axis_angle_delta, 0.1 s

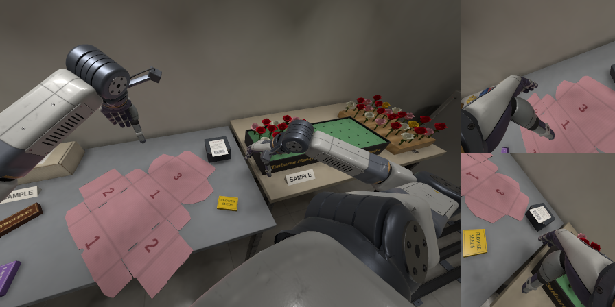R 370 -395 136, 0 0 -100, 100 0 0, 96, tips 15 -12 123, 21 106 124, 4 106 125, -13 107 122, -28 104 102. L 620 -76 305, 0 0 -100, -100 0 0, 96, tips 15 12 123, 21 -106 124, 4 -106 125, -13 -107 122, -28 -104 102. Base. Head -39 44. Camera 114 -52 596, 56 -45 -69, -63 -78 0

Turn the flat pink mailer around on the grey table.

right position: 0.0 0.0 0.0
left position: 0.0 0.0 0.0
base: 0.1 0.2 -0.6
